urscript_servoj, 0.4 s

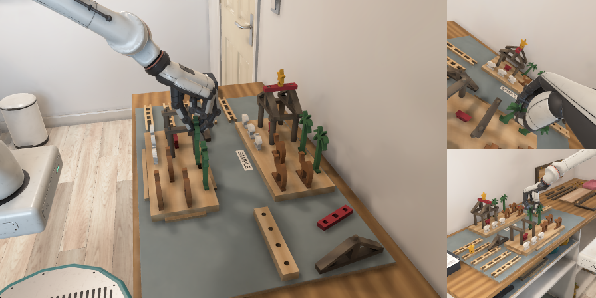R joints -4 -3 127 -12 21 4, 581 49 172, 2 1 -100, 100 0 2, 7, tips 21 52 176, 34 80 178, 9 79 178, -14 61 79, -31 59 72. Torso joints 501. Base. Camera 472 -778 630, 18 82 -54, 97 -22 -1
servoj([-0.0667, -0.0553, 2.2183, -0.2077, 0.3618, 0.0773])
rq_move(242)
set_thumb([0.021, 0.052, 0.176])
set_index([0.034, 0.080, 0.178])
set_middle([0.009, 0.079, 0.178])
set_ring([-0.014, 0.061, 0.079])
set_little([-0.031, 0.059, 0.072])
set_torso([0.501])
set_base([0.000, 0.000, 0.0000])

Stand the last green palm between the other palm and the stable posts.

servoj([-0.0705, -0.0481, 2.2240, -0.2255, 0.3451, 0.1055])
rq_move(255)
set_thumb([0.023, 0.067, 0.172])
set_index([0.032, 0.072, 0.175])
set_middle([0.008, 0.072, 0.175])
set_little([-0.030, 0.058, 0.073])
set_base([0.000, 0.000, 0.0001])
